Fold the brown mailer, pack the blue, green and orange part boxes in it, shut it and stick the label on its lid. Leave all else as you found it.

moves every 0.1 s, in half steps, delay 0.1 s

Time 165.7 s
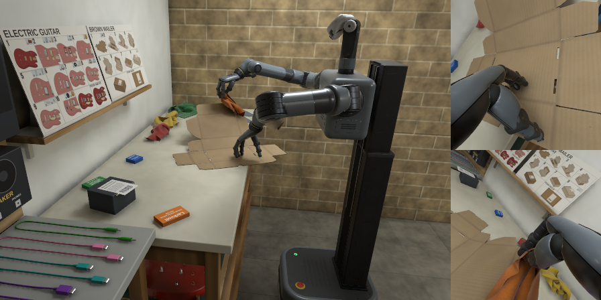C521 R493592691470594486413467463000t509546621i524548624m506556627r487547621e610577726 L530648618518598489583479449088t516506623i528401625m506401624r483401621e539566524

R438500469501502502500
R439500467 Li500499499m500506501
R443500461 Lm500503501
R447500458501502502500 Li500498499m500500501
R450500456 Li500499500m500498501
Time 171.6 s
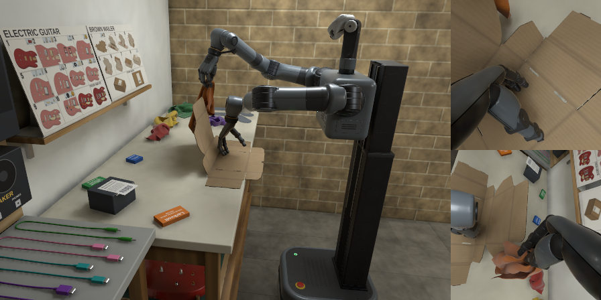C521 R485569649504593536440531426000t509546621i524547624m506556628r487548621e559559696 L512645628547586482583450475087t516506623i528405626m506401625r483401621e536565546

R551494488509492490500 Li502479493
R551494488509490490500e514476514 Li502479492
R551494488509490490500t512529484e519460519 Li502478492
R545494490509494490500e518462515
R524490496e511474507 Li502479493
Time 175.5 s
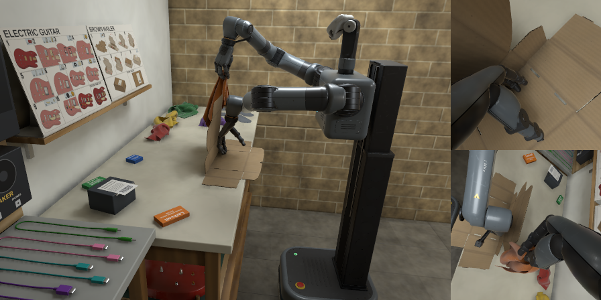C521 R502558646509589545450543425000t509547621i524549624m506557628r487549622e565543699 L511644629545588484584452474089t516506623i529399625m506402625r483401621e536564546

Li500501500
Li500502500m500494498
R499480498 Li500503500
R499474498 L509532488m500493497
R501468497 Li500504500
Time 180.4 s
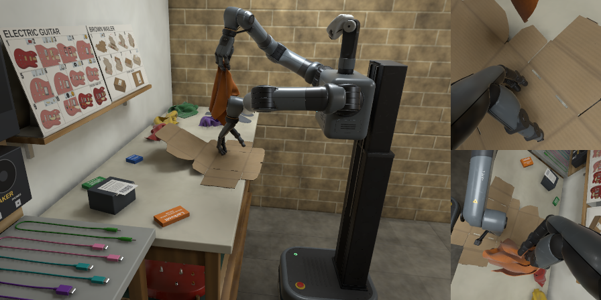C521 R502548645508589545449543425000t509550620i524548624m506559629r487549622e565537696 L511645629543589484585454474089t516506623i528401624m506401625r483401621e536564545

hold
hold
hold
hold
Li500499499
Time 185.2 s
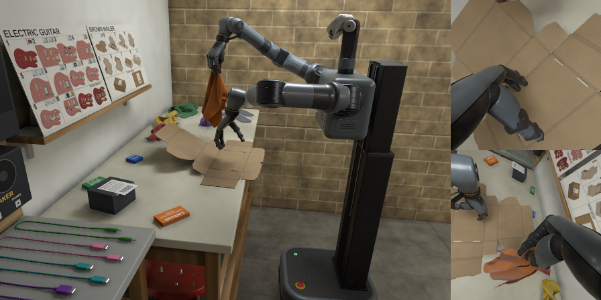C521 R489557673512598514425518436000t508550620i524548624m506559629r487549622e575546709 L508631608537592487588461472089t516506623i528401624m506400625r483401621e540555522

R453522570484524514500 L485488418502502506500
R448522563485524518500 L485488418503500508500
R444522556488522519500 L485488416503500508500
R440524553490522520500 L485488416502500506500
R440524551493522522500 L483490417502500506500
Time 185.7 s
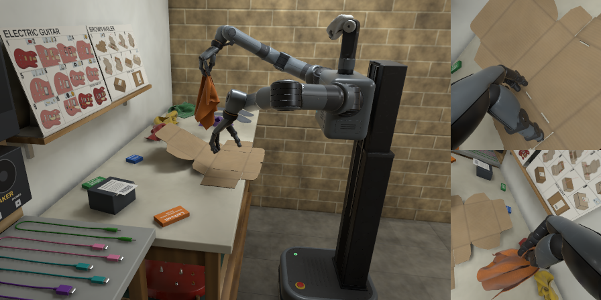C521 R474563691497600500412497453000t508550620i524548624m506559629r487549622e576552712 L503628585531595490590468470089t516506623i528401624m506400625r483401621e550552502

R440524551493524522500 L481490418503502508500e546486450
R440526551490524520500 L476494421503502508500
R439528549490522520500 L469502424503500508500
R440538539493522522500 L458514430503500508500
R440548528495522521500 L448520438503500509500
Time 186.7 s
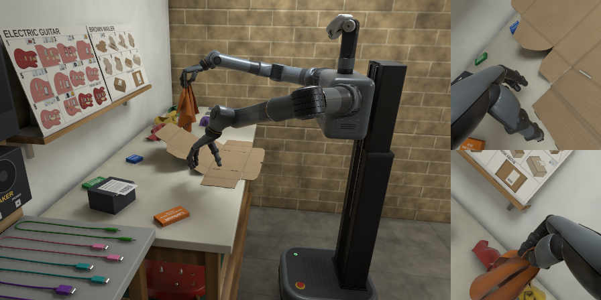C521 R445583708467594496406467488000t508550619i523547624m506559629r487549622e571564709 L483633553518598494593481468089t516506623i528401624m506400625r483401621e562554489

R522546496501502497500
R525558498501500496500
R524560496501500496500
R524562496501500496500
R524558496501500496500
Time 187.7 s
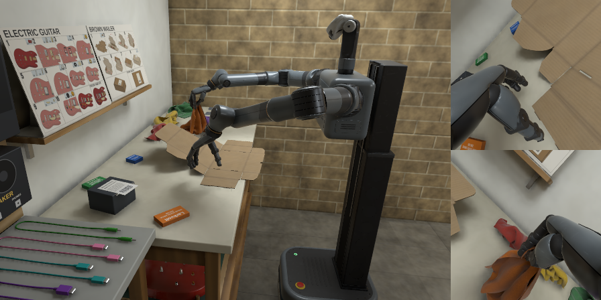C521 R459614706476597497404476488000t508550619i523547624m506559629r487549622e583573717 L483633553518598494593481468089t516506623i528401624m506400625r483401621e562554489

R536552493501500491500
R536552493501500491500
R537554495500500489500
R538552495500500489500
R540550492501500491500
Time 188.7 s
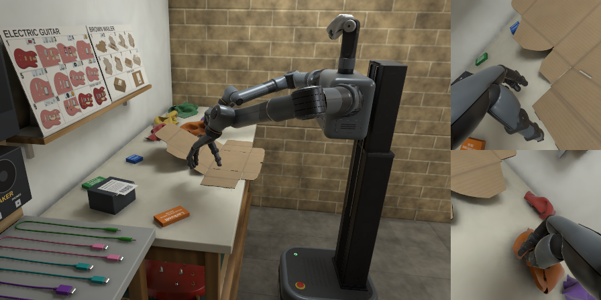C521 R482642702495600500401495488000t508550619i523547624m506559629r487549622e595576722 L484633553518598494593481468089t516506623i528401624m506400625r483401621e562554489

R542542493500500489500
R528528494499500492500
R510510499
hold
hold
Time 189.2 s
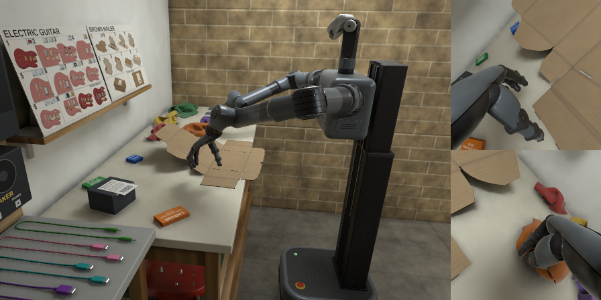C521 R487647701499600500401499488000t508550619i523547624m506558628r487549622e597576722 L484633553518598494593481468089t516506623i528401624m506400625r483401621e562554489

hold
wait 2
R482472498499500504500
R462436495500500511500e487480498
R450414492498500513500
R452412492498500513500
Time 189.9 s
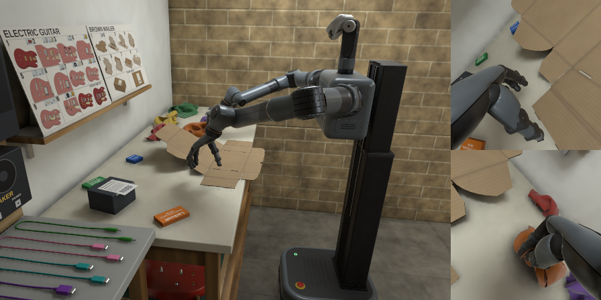C521 R481636700493600499401493488000t508550619i523547624m506558628r487549622e595573722 L483633553518598494593481468089t516506623i528401624m506400625r483401621e562554489

R454412491497500516500
R453414493497502516500
R454416495498502513500
R453416493498500513500
R453414493498500513500
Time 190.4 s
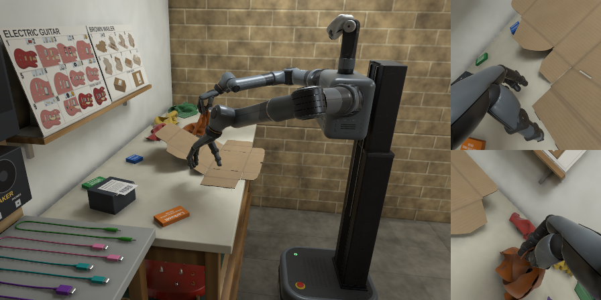C521 R467612698480598497403479489000t508550619i523547624m506558628r487549622e589570720 L483633553518598494593481468089t516506623i528401624m506400625r483401621e562554489

R453414493500500513500
R453416493500500513500e467480484
R454416495500500511500 Le499492503
R452414496500500511500
R456420495498500511500
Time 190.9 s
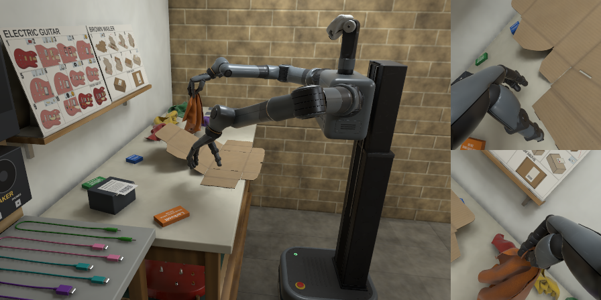C521 R454588696469595496406469489000t508550619i523547624m506558628r487549622e579565715 L483633553518598494593481468089t516506623i528401624m506400625r483401621e562553490

R475454496499500509500
R493488498
R511526500500500500500
R521554499501500496500
R525566499501500496500
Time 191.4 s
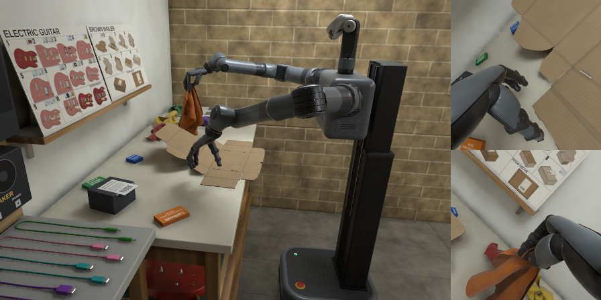C521 R453588696468595496406467489000t508550619i523547624m506558628r487549622e578566715 L484633553518598494593481468089t516506623i528401624m506400625r483401621e562553490

R526566495501500496500
R526566495500500494500
R526566497500500494500
R528566496502500493500
R532564495502500493500
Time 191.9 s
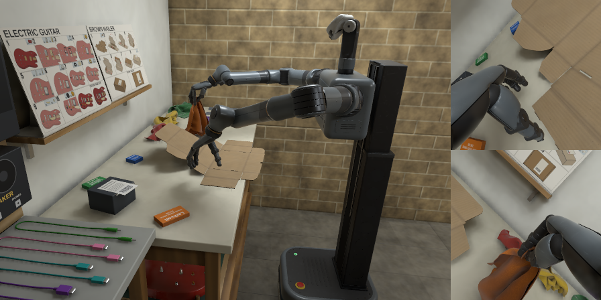C521 R460606695473596497404473489000t508550619i523547624m506558628r487549622e584571718 L483633553518598494593481468089t516506623i528401624m506400625r483401621e562553490

R534560494501500491500
R537558495500500489500
R538558495500500489500
R538560495500500489500e520506508
R538558495500500489500e520502508
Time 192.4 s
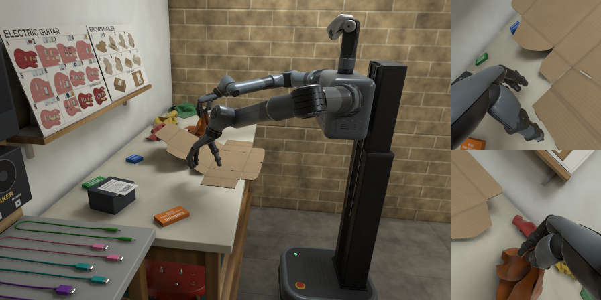C521 R470623693482598498402482489000t508550619i523547624m506558628r487549622e590574720 L483633553518598494593481468089t516506623i528401624m506400625r483401621e562553490

R540556494500500489500
R542556493502500489500
R542554493502500489500
R545552495500500487500
R547552494502500487500
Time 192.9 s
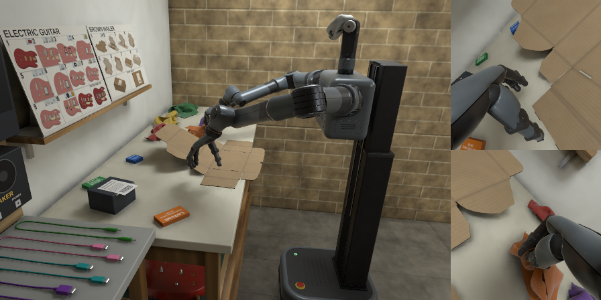C521 R482639692493600499401493488000t508550619i523547624m506558628r487549622e595576722 L483633553518598494593481468089t516506623i528401624m506400625r483401621e562553490

R547552494502500489500
R542548493500500489500
R526530495
R510512499501500496500
hold
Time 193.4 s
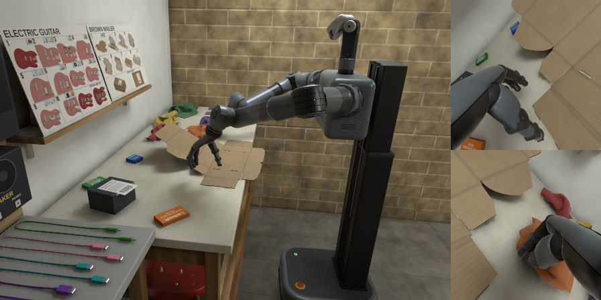C521 R491647690499600500401499488000t508550619i523547624m506558628r487549622e597577723 L484633553518598494593481468089t516506623i528401624m506400625r483401621e562553490

hold
hold
R503508501499500498500t512524487i499481490m500481490r500499499
Rt510511495i500494497m500491494r499507501
R503506501t507483503i502517502m500513499r498520502
Rt507464504i503535502m500522497r497528500
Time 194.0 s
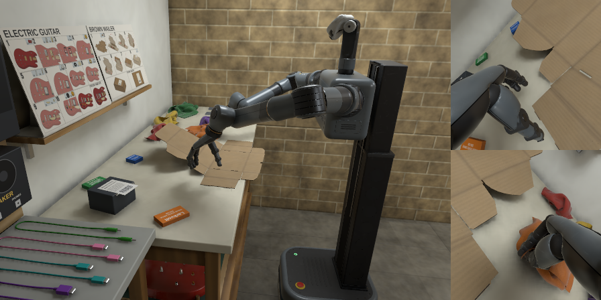C521 R491648690500600500401500488000t509549619i523547623m506561627r487557623e598577723 L484633553518598494593481468089t516506623i528401624m506400625r483401621e562553490

R501500502t508460504i503537501
Rt506467501i502525499m500514497r499512498
R498494501t502487500m500507499r499509499
R500490500t500497500i500503500
R500470500
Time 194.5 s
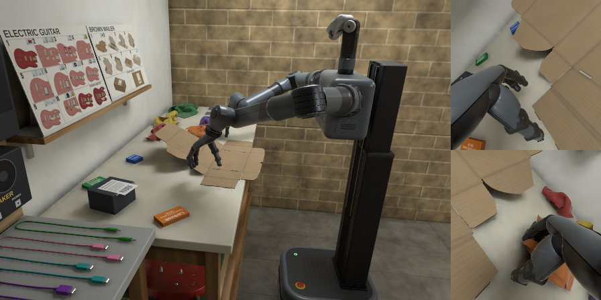C521 R491647691500600500401500488059t517508623i527584624m506583625r484582622e598577723 L483633553518598494593481468089t516506623i528401624m506400625r483401621e562553490

R500450500i500499500
R500440500t500501500i500499500
R500440500
R501442497499502498500
R507446491499504496500e503466503
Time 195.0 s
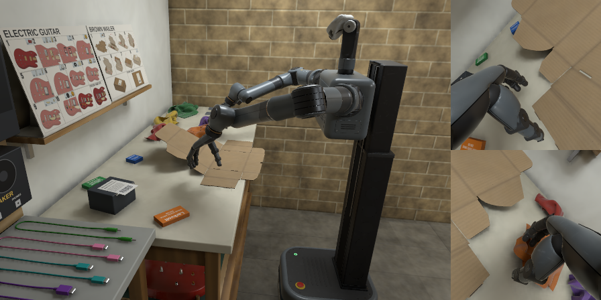C521 R491632690501600500401501489057t517510623i527583624m506583625r484584621e599569724 L484633553518598494593481468089t516506623i528401624m506400625r483401621e562553490

R520462480500506494500
R533480467502510489500
R541492460501514485500
R541498460501514485500
R541500460501514485500
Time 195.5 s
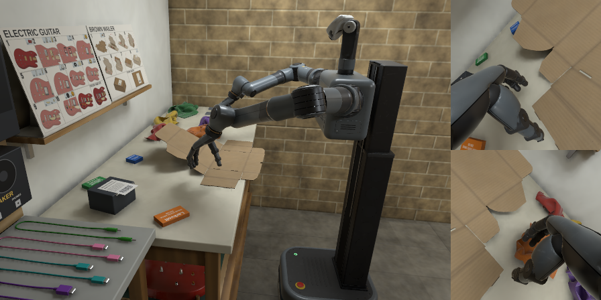C521 R501626682511599500401511499057t517510623i527583624m506583625r484584621e600565724 L484633553518598494593481468089t516506623i528401624m506400625r483401621e562553490

R537500461500512487500
R524500477499506492500
R508500493
hold
hold
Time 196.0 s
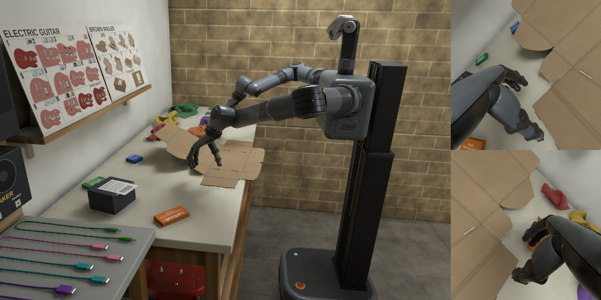C521 R506626676517598499402517504057t517510623i527583624m506583625r484584621e599565724 L484633553518598494593481468089t516506623i528401624m506400625r483401621e562554490

hold
hold
R504498499
R506498498
hold
hold
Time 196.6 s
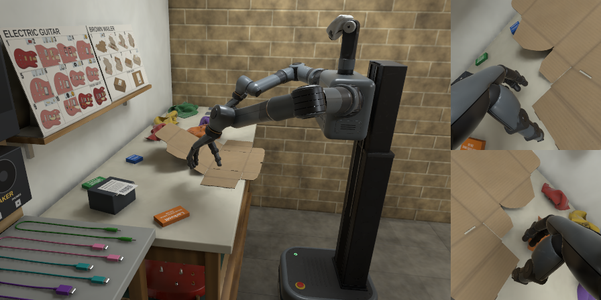C521 R507626676517598499402517504057t517510623i527583624m506583625r484584621e600565724 L484633553518598494593481468089t516506623i528401624m506400625r483401621e562554490

hold
B495500499
B482500497
R504496499 B467500493
B456500491
B453501490
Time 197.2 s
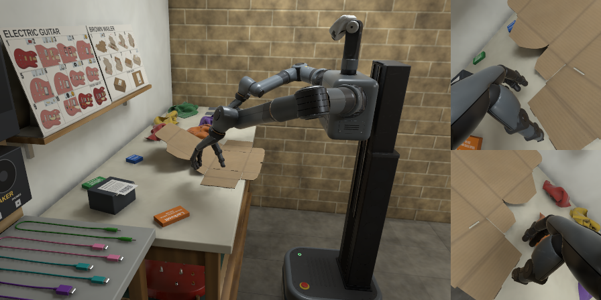C521 R516627677518598499402518505057t517510623i527583624m506583625r484584621e614565723 L492634554518598494592481467089t516506623i528401624m506400625r483401621e573554490

B458500491
B470500494
B487500498
hold
hold
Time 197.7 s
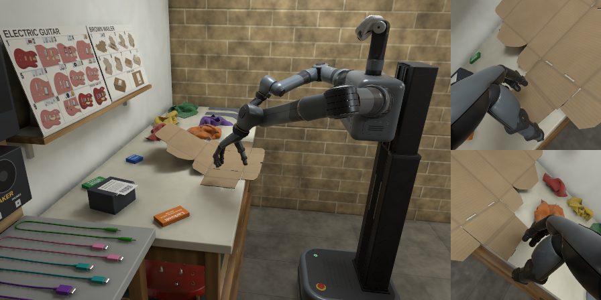C521 R536625678517599498402517508057t517510623i527583624m506583625r484584621e630565723 L509633556517598494592482465089t516506623i528401624m506400625r483401621e584554490

hold
hold
hold
hold
hold
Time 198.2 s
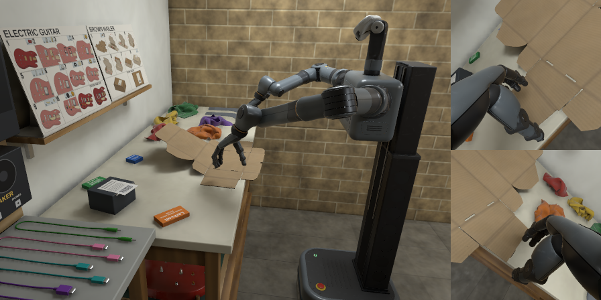C521 R536626678517599498402517508057t517510623i527583624m506583625r484584621e630565723 L508633556517598494592481465089t516506623i528401624m506400625r483401621e584553490

hold
hold
hold
Rt513506501i501509500m500504500
Rt539526496i502524496m500521501r499510500
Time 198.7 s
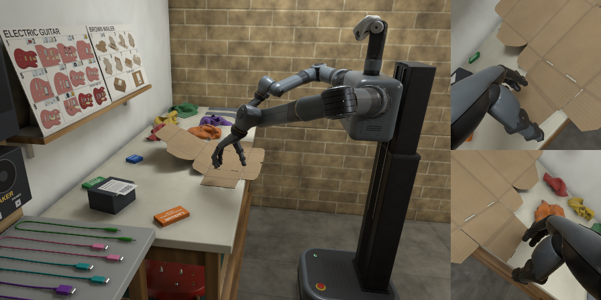C521 R535626678517598498402517508057t517510623i527584625m506583625r484584621e630565723 L508633556517598494592481465089t516506623i528401624m506400625r483401621e584554490

Rt554550481i504542486m500545495r497531496
Rt542568463i505544478m500553486r496543489
Rt505571455i504534477m500546477r496542483
Ri502517486r497531480
Rt484523485i501509491m500513488
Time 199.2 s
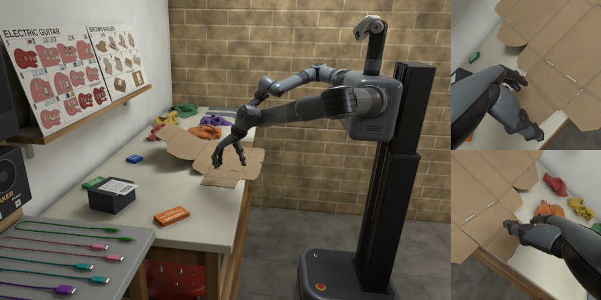C521 R535626678517598498402517508036t574588583i533637602m506645609r480632609e630565723 L508633556518598494592481465089t516506623i528401624m506400625r483401621e584554490

Rt491507497r499508491
Rt495503498 Lt510494500i500502501m500492500r499494500
Lt518482500i502485495m500485497r499485496
Lt518468501m500485497r499485495
Lt510469499i501486495m500485496r499485494
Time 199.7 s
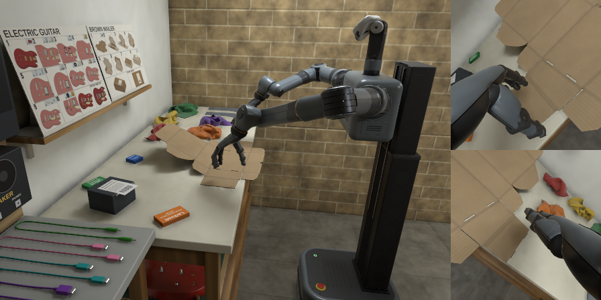C521 R535626678517598498402517508029t558603574i533643596m506653602r478644597e630565723 L508633556518598494592481465087t529495624i529394623m506390623r482391620e584554490

Lt503466493i501489494m500485494r499486493
Lt501465487i501490494m500485493r499486492
Lt500467484i501491495m500485493r499487491
Lt500471481i501489493m500488494r499487491
Lt499475478i501491493m500491495r499490492
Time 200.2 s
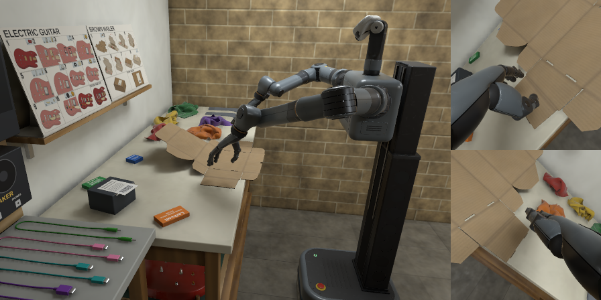C521 R535626678517598498402517508028t558603574i533643596m506653602r478644597e630565723 L508633556518598494592481465055t536443611i531376614m506367615r480370608e584554490

Lt499479480i501495496m500492495r499493494
Lt499487486i501495495m500494496r499495495
Lm500495497
Li501495495m500496497
R497504499 L499502498i501495495m500496497r500498499
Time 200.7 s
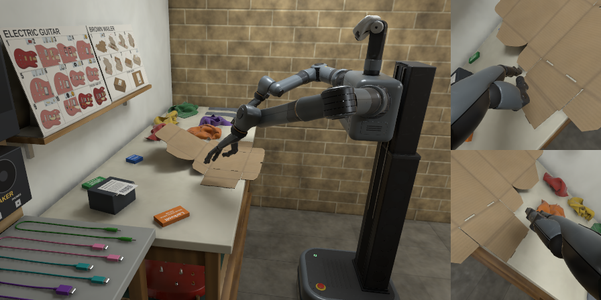C521 R535626678517598498402517508028t558603574i533643596m506653602r478644597e630565723 L508633556518598494592481465039t534419588i532370610m506356608r478359599e584554490

R483530493 L488526491500498500500t500500501m500496498
R466562487500498500500 L475556483501496502500t500500502i501495495m500497498r500498499
R456580484500496500500 L465572481501496502500t500500503i501495495m500497498r500498499
R456580484 L465572479501496502500i501495495m500496496
R467570486503498501500 L479556484t501500502i501495495
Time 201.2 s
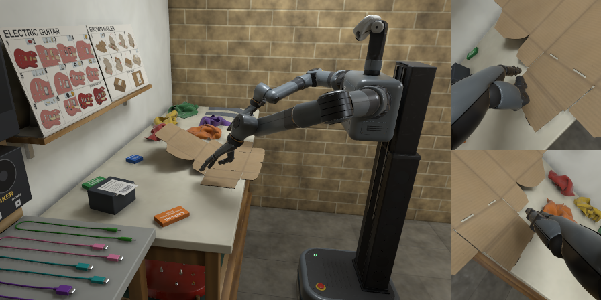C521 R527640675518598498402518506028t558603574i533643596m506653602r478644597e620577719 L502645552517598494593482467043t534418590i532367607m506350604r478356597e580561492

R480558492 L494540494i501495495r500500499
R490544497501498502500 L500532500i501495495r500499498
R497534499 L499528498i501495495r500498497
R500520500 L502522499i501495495r499496494
R500514500 Li501495495
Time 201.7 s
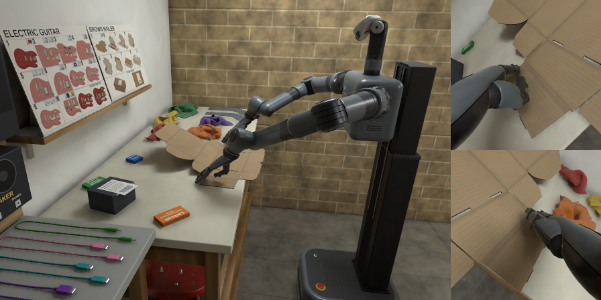C521 R523652674517599500402517505029t558603574i533643596m506655599r478644597e617583716 L500654551515599495593484467048t535419592i533360601m506347601r478357599e579565493

Rm500497503 Lt500500499i501496494m500501502
Li501496494m500503505
Rm500496504 Li501496494m500505506
R503506501m500497504 L502506499i500499498m500508509
R508502499 L516502496498498494500t500500501i500502503m500508509e503486497
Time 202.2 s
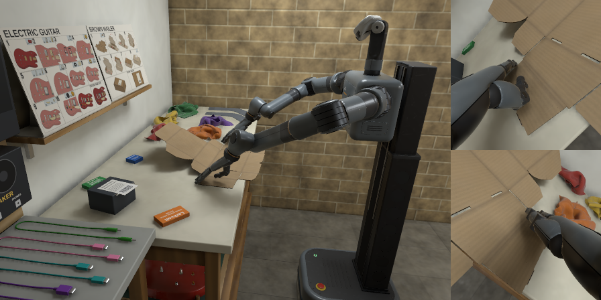C521 R523652673515599500401515505029t558603574i533643596m506655599r478644597e618584716 L500655551514599495593485467052t535418591i534354592m506345600r478356597e580565493

R518498498 L536496493m500509509
R531498497499498496500m500495506 L555498493498496494500i500502503m500508508
R541498496499494496500m500495507 L569502492499494496500m500505505
R545498496499492496500m500494507 L573504491501492496500i500501501m500503502
R544500497499492496500 L569504492501492496500m500501500
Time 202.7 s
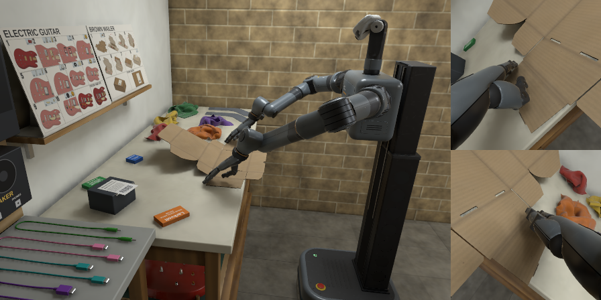C521 R530652673516599500401516502029t558603574i533643596m506654601r478644597e623580719 L512654549514599495595485471049t535419592i533357596m506349604r478355597e587562486

R529502498m500497504 L545504495m500499498
Rm500497503 Lm500498498
Rm500497503 L503502501m500501502
Rm500494505 Lm500504506
R502500499501498497500m500496503 L498498501
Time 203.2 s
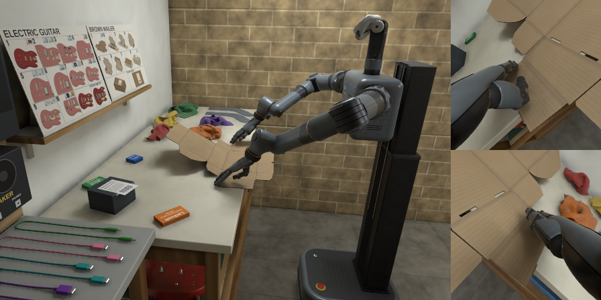C521 R535651672516599500401516499028t558603574i533643596m506653602r478644597e626579720 L520654548516599496595484474050t535419592i533357596m506347601r478355597e590561484

R505478490500494500500 L485478499499502498500
R504456475498488505500 L470456498503508501500m500503503
R509466461496478512500m500501499e511482507 L456466497505514507500m500499499
R520492448495472517500m500503498e515494505 L450492492505520509500m500497496e487496511
R522506443496472518500m500503497 L450506492508524510500m500497496
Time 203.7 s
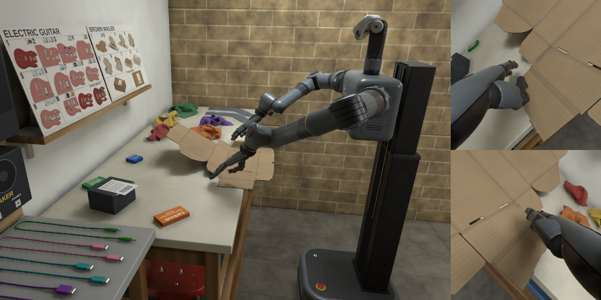C521 R537645666509600500401509486027t558603574i533643596m506650604r478644597e628576722 L512648548512599497593487466048t535419592i533357596m506350605r478355597e589559485

R522508443494472519500m500502498 L449508493508524512500m500498497
R521510441494470519500 L450512490508524512500
R519510440493470517500 L449508489508524512500
R512512432493470515500 L450508490508524512500
R505514424492468513500 L447510489507524513500
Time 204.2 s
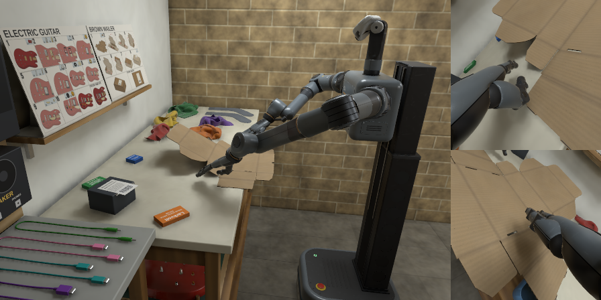C521 R541648649492600496409491459028t558603574i533643596m506653601r478644597e631582721 L498650546502600503583500444050t535419592i533357596m506347602r478355597e583561489

R498516418493466511500 L447510487507524513500
R493516415493466509500 L447510489507524513500
R492516414493468509500 L448510491507524513500
R493520415493468509500 L450510490507524513500
R495534425492472507500 L453512493508524512500
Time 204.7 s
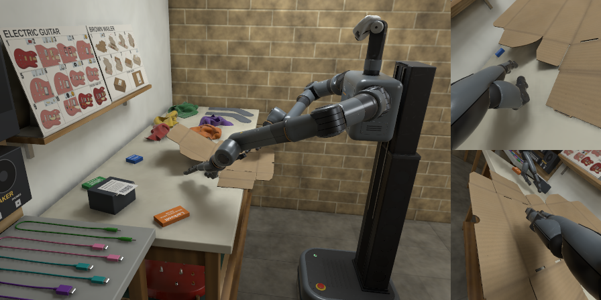C521 R540652625485598486428479434028t558603574i533643596m506653601r478644597e620593714 L483653543492599511567513427050t535419592i533357596m506347602r478355597e578574496

R496550442494478506500 L455516499511522513500
R497558469495488504500 L472526516516514515500
R499556490499496503500 L489536529518506515500
R500542500501500508500m500499501 L497524522512500510500
R499538503503500514500i500498502m500499502 L498508507
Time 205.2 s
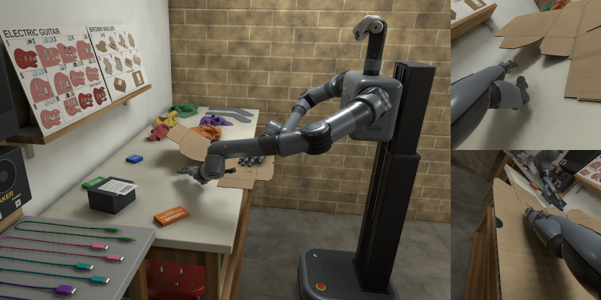C521 R538664615481596479440472425031t558603574i534645593m506656597r478646594e618603708 L475660548483595526554531422050t535419592i533357596m506347602r478355597e575589505

R494536502506500517500m500498503r500499502 L497502499
R492532503509502518500t499501500m500497504
R491530503511502517500i499494507m500495506r500498503
R489526504512500517500i499494508m500495507r500496505
R487526505512502517500t500500501i499493509m500494507
